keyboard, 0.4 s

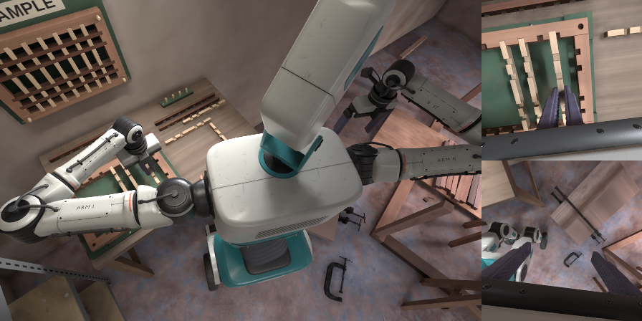R 453 690 512, 0 100 0, 97 0 24, 128. L -263 857 412, 1 100 1, 78 -1 63, 11. Base. Camera 1729, 8 87 48, 100 -9 0

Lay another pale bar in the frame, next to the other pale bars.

L> a22 f12 s13 e1 x11
